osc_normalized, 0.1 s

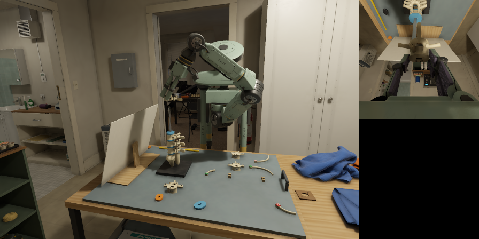R 648 -200 1246, 0 -53 -85, 100 0 1, 45. Base. Camera 1514 111 1355, -93 -28 -24, -28 96 -4

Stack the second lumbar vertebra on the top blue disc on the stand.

[-0.029, -0.001, -0.031, 0.000, 0.000, 0.000, 0.39, 0.000, 0.000, 0.000]
